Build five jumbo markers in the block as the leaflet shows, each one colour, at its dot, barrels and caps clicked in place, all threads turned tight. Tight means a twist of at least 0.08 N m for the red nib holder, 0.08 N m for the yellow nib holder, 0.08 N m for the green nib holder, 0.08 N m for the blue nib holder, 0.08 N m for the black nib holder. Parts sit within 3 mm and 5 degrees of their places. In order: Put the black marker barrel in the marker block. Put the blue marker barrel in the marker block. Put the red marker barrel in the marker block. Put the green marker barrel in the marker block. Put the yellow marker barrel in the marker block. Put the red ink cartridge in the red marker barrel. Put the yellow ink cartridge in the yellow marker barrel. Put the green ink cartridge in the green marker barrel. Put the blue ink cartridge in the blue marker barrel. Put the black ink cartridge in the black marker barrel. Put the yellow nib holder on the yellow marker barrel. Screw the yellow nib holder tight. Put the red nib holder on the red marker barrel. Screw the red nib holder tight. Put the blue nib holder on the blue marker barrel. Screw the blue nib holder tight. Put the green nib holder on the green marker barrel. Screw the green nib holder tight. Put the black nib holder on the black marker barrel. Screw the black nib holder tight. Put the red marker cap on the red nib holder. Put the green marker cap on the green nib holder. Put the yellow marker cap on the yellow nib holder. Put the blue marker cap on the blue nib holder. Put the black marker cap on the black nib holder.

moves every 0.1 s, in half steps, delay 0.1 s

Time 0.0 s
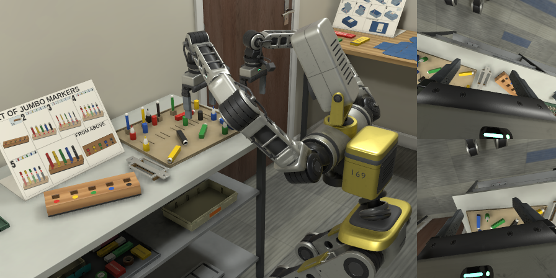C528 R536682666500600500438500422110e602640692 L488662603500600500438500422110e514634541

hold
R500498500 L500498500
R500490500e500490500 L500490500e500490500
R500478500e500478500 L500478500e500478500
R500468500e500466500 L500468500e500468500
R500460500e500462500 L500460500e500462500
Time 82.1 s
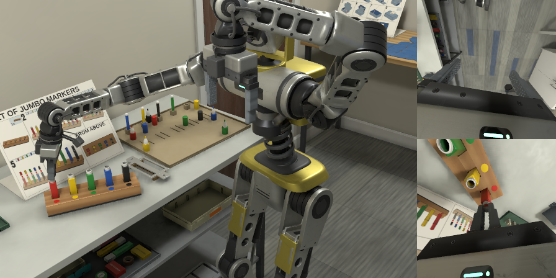C528 R370705582482598498509500400010e431655633 L506607480500600500560500420110e573578488

hold
hold
R500502500500500498516
hold
hold
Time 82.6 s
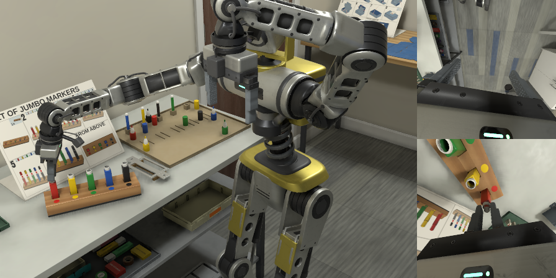C528 R370705582483599498509500400027e431655633 L506607480500600500560500420110e573578488

hold
R503488505
R512468516
R522458540500506500500
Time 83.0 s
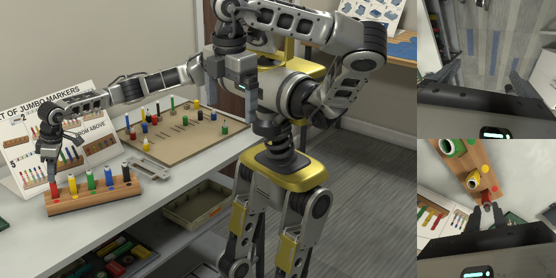C528 R370703583483599498509500400026e431655633 L506607479500600500560500420110e573578488

R535464570500512500500e512498575
R542474591500516498504
R545482600500520498500
R545486602501524498500
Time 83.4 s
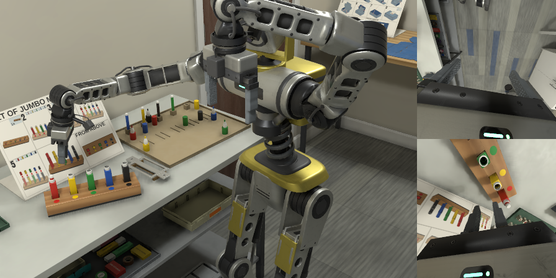C528 R378696598483599499500499400031e434654649 L506607480500600500560500420110e573578488

R545490602501524498500
R545490600499524496500
R545492602499524496500
R545494602500524498500
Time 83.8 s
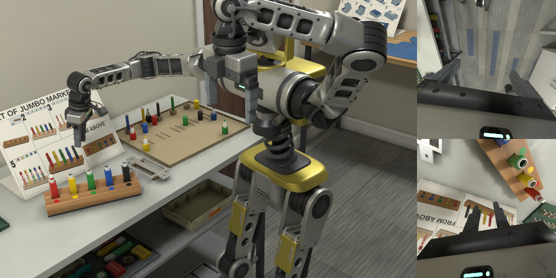C528 R387694619484599502482500402030e442647669 L506607480500600500560500420110e573578488

R543494603500524500500
R543494603500524498500
R543494601500524498500
R543496601501524498500
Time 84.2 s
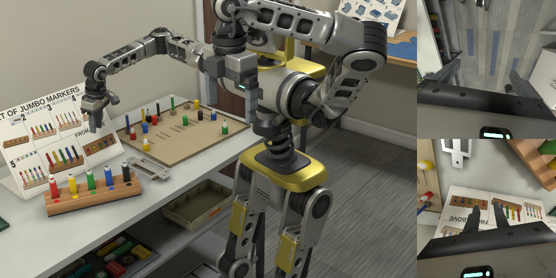C528 R397693642486599505465500406030e456630685 L506607480500600500560500420110e573578488

R543496603502524500500
R543498603500524500500e566436519
R543498603500522500500
R543498603500522500500
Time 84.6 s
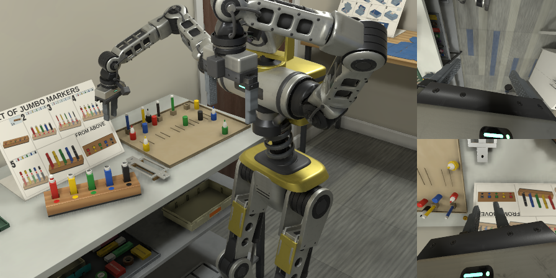C528 R406692663487599508449500414030e470613691 L506607480500600500560500420110e573578488

R543500603500524500500
R543500601502524500500
R543502603502524500500
R543504603502524500500
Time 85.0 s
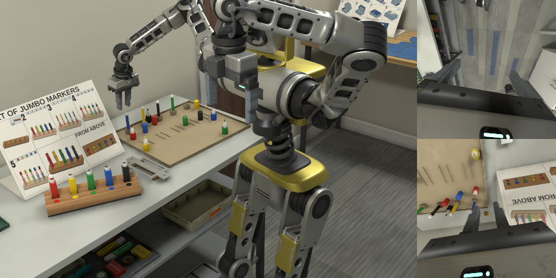C528 R415692685488599510435500424030e483604693 L506607480500600500560500420110e573578488

R541506603500524502500
R540510599500522502500e535504508
R537514596502518500500e527512510
R532520581502512500500
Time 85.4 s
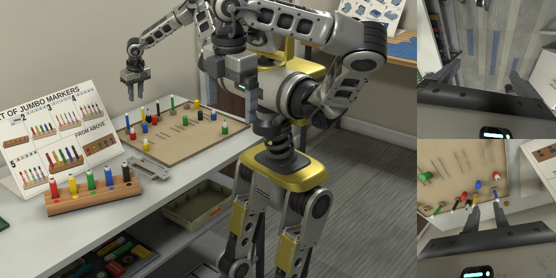C528 R424694707489599512423499436030e491603694 L506607480500600500560500420110e573578488

R519526555502508500500
R509522531
hold
hold
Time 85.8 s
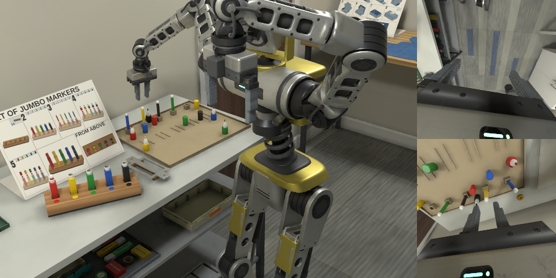C528 R428698718490599514420500440030e493606696 L506607480500600500560500420110e573578488

hold
hold
R497524503
R496546507
R494554508
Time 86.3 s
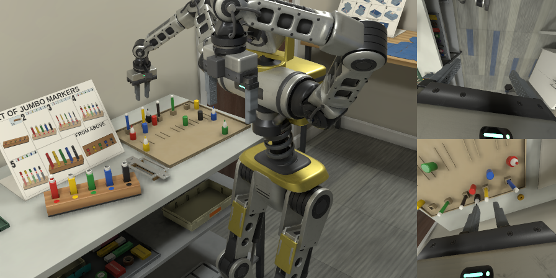C528 R428700718490599514420501440030e492606696 L506607479500600500560500420110e573578488

R496548507500500502500
R497538505
R497526505
hold
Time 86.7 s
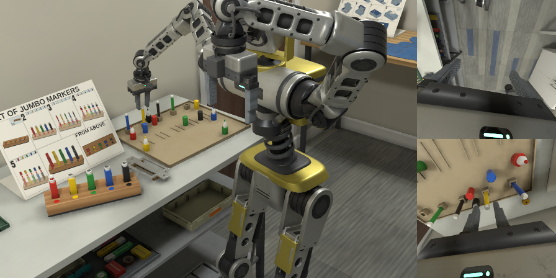C528 R427710719489598514420500440030e487611697 L506607480500600500560500420110e573578488

hold
R500500500
R500500500500500500470
hold
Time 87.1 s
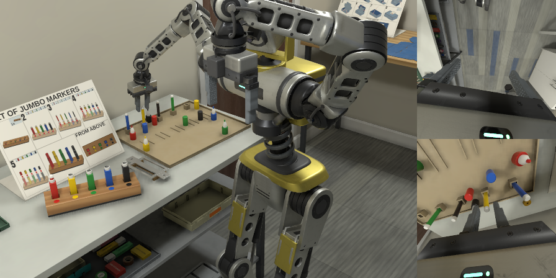C528 R426712720489598514420500440030e486612697 L506607480500600500560500420110e573578488

hold
hold
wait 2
R500472500
R499442496
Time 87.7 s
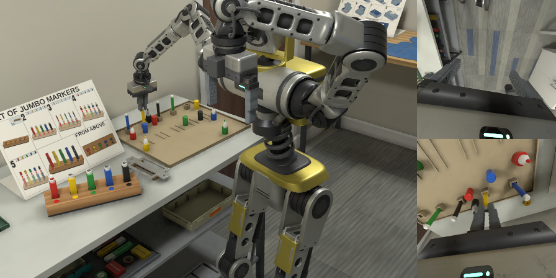C528 R426712720489598514420500440011e486612697 L506607480500600500560500420110e573578488

R495418481500494498500
R488414458498488499500
R478426433498480499500e519472491
R471442412498474499500e506482492
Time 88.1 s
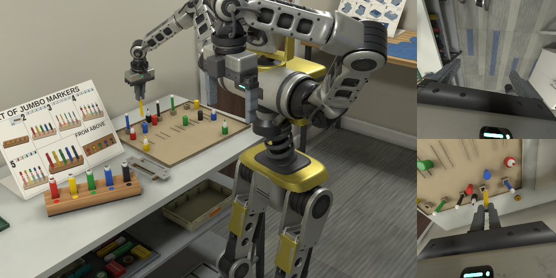C528 R425696715489599513423500437011e492605695 L506607480500600500560500420110e573578488

R468456401500472498500e492488494
R468466399500470498500
R465472395498468499500
R464478393498468499500
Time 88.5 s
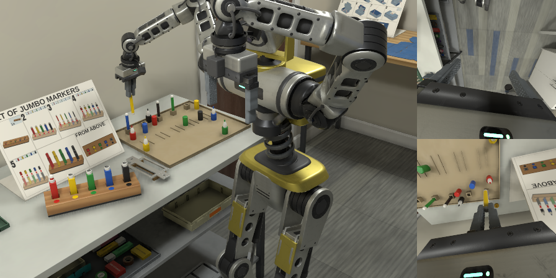C528 R419686695488599511437501422011e491602694 L506607480500600500560500420110e573578488

R464480393498470499500
R464482393498470499500
R464484393498470499500
R466488393498468500500
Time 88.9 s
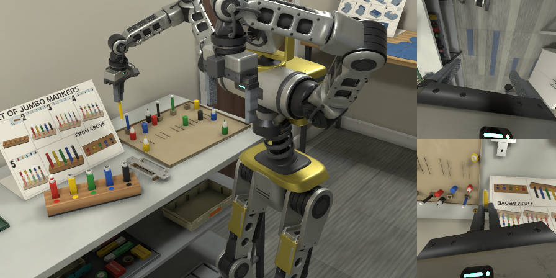C528 R411681672487599507457500410011e482604693 L506607480500600500560500420110e573578488

R466490393500468500500
R464490391500470500500
R464490391498470500500
R464492393499470502500
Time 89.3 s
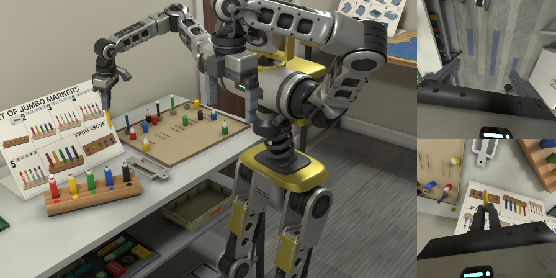C528 R403678649487599503479500402011e468613690 L506607480500600500560500420110e573578488

R464494393499470502500
R464496393499470502500e413644428
R462498392499470502500e420622406
R463496389501468504500e430582397
